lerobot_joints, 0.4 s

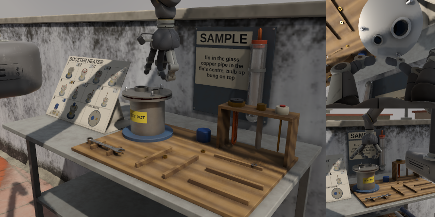R joints -12 48 6 79 -22 61 -65, 691 179 217, 1 0 -100, 38 93 1, 25, tips 0 -25 158, 30 125 156, 0 23 160, -30 125 157. Torso joints 906. Base. Camera -30 -565 385, 67 70 -26, 72 -69 0
{"j1.pos": -11.9, "j2.pos": 48.5, "j3.pos": 6.1, "j4.pos": 78.9, "j5.pos": -22.2, "j6.pos": 61.1, "j7.pos": -64.7, "grip.pos": 16, "thumb_x.pos": 0.0, "thumb_y.pos": -25.2, "thumb_z.pos": 158.0, "index_x.pos": 30.3, "index_y.pos": 125.2, "index_z.pos": 156.5, "middle_x.pos": 0.0, "middle_y.pos": 22.6, "middle_z.pos": 159.9, "ring_x.pos": -30.3, "ring_y.pos": 125.0, "ring_z.pos": 156.7, "t1.pos": 906.2, "forward.pos": 0.0, "left.pos": 0.0, "turn_left.pos": 0.0}

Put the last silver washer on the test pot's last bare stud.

{"j1.pos": -0.2, "j2.pos": 43.1, "j3.pos": 7.9, "j4.pos": 89.4, "j5.pos": -22.0, "j6.pos": 55.9, "j7.pos": -79.8, "grip.pos": 16, "thumb_x.pos": 0.0, "thumb_y.pos": -25.1, "thumb_z.pos": 158.0, "index_x.pos": 30.3, "index_y.pos": 124.9, "index_z.pos": 156.8, "middle_x.pos": 0.0, "middle_y.pos": 22.2, "middle_z.pos": 159.8, "ring_x.pos": -30.3, "ring_y.pos": 124.8, "ring_z.pos": 156.9, "t1.pos": 906.4, "forward.pos": 0.1, "left.pos": 0.0, "turn_left.pos": 0.0}
